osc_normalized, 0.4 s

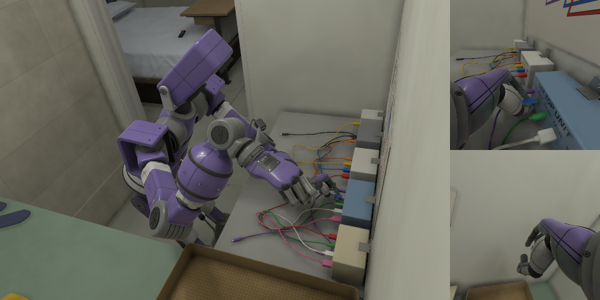R 607 -368 447, 46 -6 -89, 78 -45 43, 10, tips 17 29 107, 18 65 108, 7 43 74, -10 41 66. L 629 37 55, 61 7 -79, 4 -100 -5, 2, tips 18 -35 125, 19 -59 126, 7 -45 62, -10 -43 56. Base. Camera 724 -865 1015, -39 68 -62, 91 38 -15

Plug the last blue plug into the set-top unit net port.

[0.000, 0.000, 0.000, 0.000, 0.000, 0.000, 0.78, 0.000, 0.000, 0.000, 0.000, 0.000, 0.000, 0.000, 0.000, 0.000, 0.000, 0.000, 0.000, 0.024, -0.003, -0.002, 0.000, 0.000, 0.000, 1.00, 0.000, 0.000, 0.000, 0.000, 0.000, 0.000, 0.000, 0.000, 0.000, 0.000, 0.000, 0.000, 0.000, 0.000, 0.000]
